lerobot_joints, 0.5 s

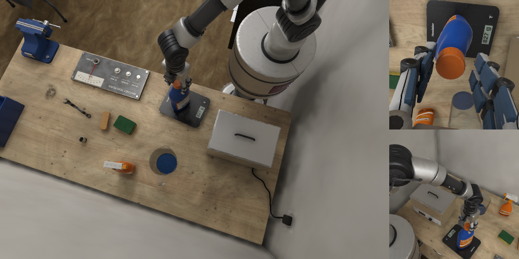R joints 94 26 106 -1 48 -33, -9 -457 270, -2 -1 -100, 87 50 -2, 56. Torso joints 230. Camera 350 -570 1108, -19 10 -98, 46 89 0
{"j1.pos": 94.3, "j2.pos": 25.9, "j3.pos": 105.6, "j4.pos": -1.3, "j5.pos": 47.9, "j6.pos": -33.2, "grip.pos": 47, "t1.pos": 230.2}

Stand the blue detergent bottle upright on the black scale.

{"j1.pos": 94.3, "j2.pos": 17.0, "j3.pos": 104.8, "j4.pos": -1.2, "j5.pos": 57.6, "j6.pos": -33.5, "grip.pos": 75, "t1.pos": 230.2}
